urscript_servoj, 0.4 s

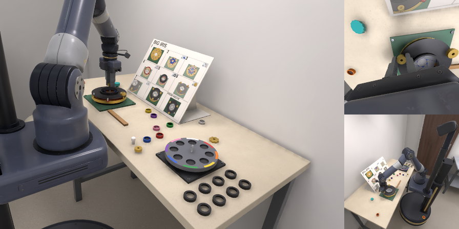R joints -49 47 76 0 57 39, 394 386 59, 0 0 -100, 17 -99 0, 24. Torso joints 488. Base. Camera -109 -676 468, 59 68 -43, 78 -61 9
servoj([-0.8564, 0.8198, 1.3351, 0.0032, 0.9870, 0.6844])
rq_move(200)
set_torso([0.488])
set_base([0.000, 0.000, 0.0000])

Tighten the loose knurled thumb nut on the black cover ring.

servoj([-0.8563, 0.8191, 1.3362, 0.0034, 0.9856, 1.6494])
rq_move(255)
set_base([0.000, 0.000, -0.0001])
